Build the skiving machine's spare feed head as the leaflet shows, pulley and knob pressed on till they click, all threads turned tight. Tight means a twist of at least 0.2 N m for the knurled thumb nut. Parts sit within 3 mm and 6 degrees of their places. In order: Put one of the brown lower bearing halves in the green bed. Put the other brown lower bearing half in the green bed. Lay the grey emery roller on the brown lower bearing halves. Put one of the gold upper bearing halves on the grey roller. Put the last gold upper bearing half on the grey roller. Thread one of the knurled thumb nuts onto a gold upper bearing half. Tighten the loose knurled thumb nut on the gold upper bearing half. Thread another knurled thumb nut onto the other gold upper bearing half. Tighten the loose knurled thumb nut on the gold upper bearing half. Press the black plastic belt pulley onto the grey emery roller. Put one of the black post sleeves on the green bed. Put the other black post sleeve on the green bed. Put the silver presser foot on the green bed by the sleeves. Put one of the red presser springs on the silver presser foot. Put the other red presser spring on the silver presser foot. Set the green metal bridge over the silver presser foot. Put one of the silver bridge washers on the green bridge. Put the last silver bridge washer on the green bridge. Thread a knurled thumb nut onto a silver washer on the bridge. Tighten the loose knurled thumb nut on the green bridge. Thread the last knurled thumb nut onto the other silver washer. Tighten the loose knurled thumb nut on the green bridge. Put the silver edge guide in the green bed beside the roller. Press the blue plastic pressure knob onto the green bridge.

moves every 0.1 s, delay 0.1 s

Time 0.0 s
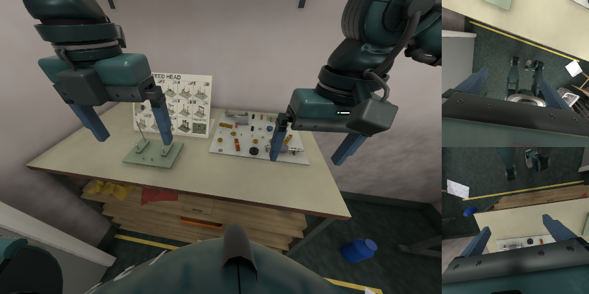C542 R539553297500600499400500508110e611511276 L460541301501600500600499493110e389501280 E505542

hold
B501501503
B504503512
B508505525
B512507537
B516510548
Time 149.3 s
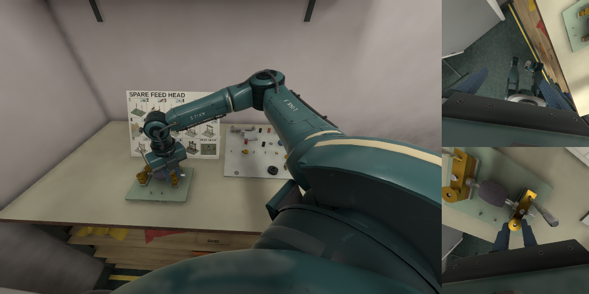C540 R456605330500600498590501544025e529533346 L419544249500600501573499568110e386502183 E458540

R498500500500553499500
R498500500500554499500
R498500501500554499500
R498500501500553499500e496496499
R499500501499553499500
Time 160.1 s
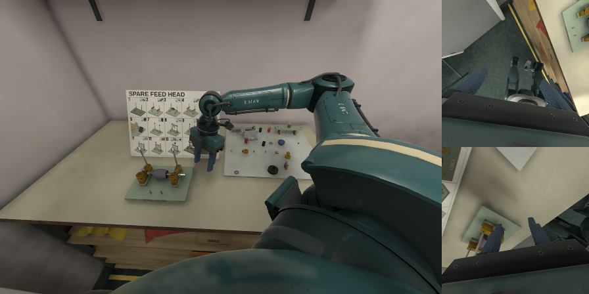C540 R489596337482595475580500440053e576537337 L419543249500600501573499568110e386502183 E458540

R558511511485485509500
R557511511485485508500
R556511511485485507500
R556511511486486506500
R557511511486487505500
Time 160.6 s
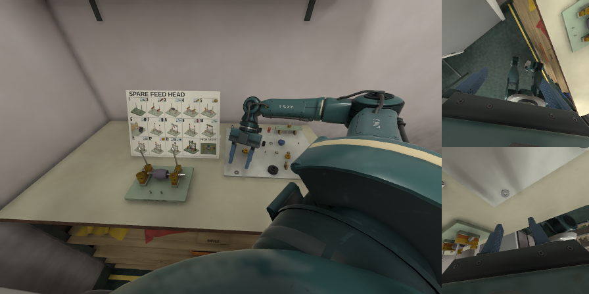C540 R520602344478580444593500464053e590541327 L419543249500600501573499568110e386502183 E458540

R554510510488489504500
R549510509490490503500
R541508507493492501500
R531506506496495500500
R522505504498497500500
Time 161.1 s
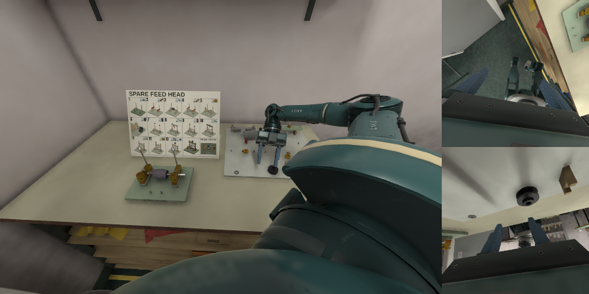C540 R547607349484566427598502480053e589542328 L419543249500600501573499568110e386502183 E458540

R515503503
R507502502
hold
R500500500
hold
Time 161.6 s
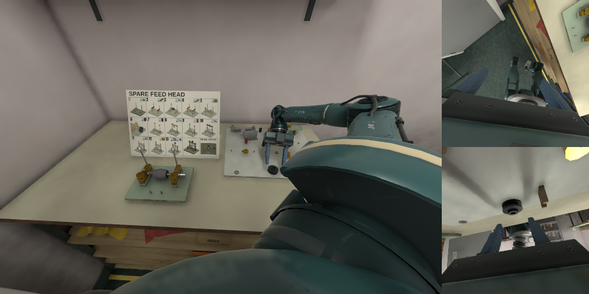C540 R552608350485565426598502482053e589542328 L419543249500600501573499568110e386502183 E458540

hold
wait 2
R500506500500499500500
R500512500499498499500
R500516500
R500517500499499500500
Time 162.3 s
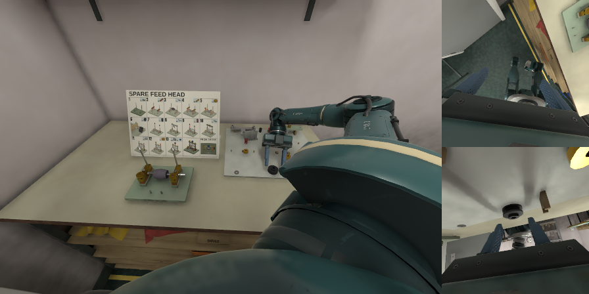C540 R552613350487565425599501483053e587543329 L419543249500600501573499568110e386502183 E458540

R500514500500499500500
R500509500
hold
hold
R500500501500500500460
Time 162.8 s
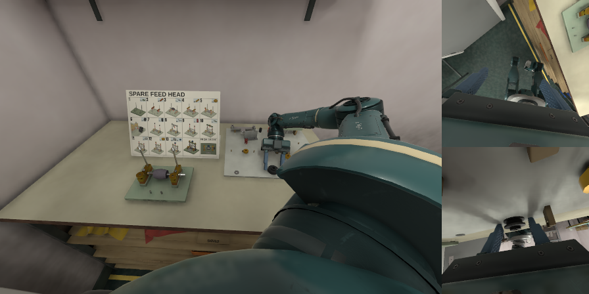C540 R552617350487565425599501484053e585544331 L419543249500600501573499568110e386502183 E458540

R500500501500500500460
R500500500500500500460
R500500500500500500460
hold
hold
R498492499
